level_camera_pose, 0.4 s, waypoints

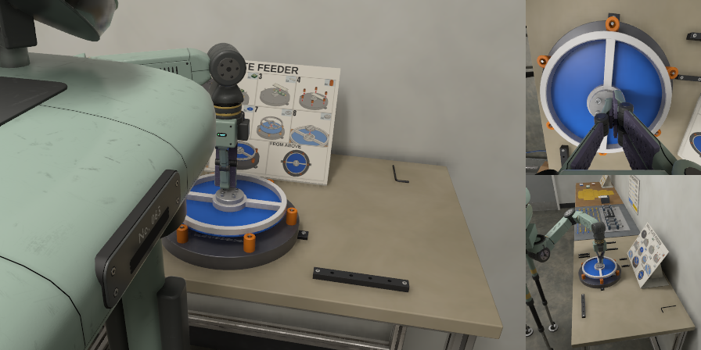R -59 483 921, 0 100 0, 9 0 100, 0. Base. Camera 589, 2 45 89, 100 -4 0
R485621480500600500509500600000 B500500500

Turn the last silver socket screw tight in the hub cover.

R485622480500600500581500558000
